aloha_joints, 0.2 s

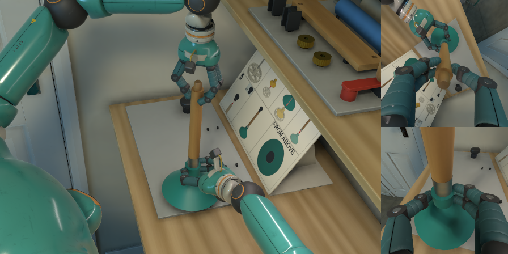R joints 84 56 -77 105 125 -17 42, 491 52 100, 15 90 -41, 99 -16 0, 31, tips 0 -27 145, 12 22 146, -12 20 146. L joints 134 46 -86 74 121 -100 1, 490 58 322, 0 0 -100, -54 84 0, 17, tips 0 18 144, 12 -14 145, -12 -17 146. Torso joints 454. Base. Camera -92 -597 944, 51 59 -63, 77 -63 3
[2.345, 0.796, -1.501, 1.295, 2.112, -1.743, 0.021, 0.13, 0.000, 0.018, 0.144, 0.012, -0.014, 0.145, -0.012, -0.017, 0.146, 1.467, 0.980, -1.350, 1.829, 2.184, -0.300, 0.727, 0.25, 0.000, -0.027, 0.145, 0.012, 0.022, 0.146, -0.012, 0.020, 0.146, 0.454, 0.000, 0.000, 0.000]

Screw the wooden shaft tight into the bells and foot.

[2.323, 0.788, -1.461, 1.290, 2.079, -1.767, -0.329, 0.02, 0.000, -0.011, 0.128, 0.012, 0.007, 0.136, -0.012, 0.008, 0.135, 1.470, 0.980, -1.355, 1.830, 2.181, -0.303, 0.726, 0.13, 0.000, -0.004, 0.137, 0.012, 0.000, 0.137, -0.012, 0.002, 0.139, 0.453, 0.000, 0.000, 0.000]
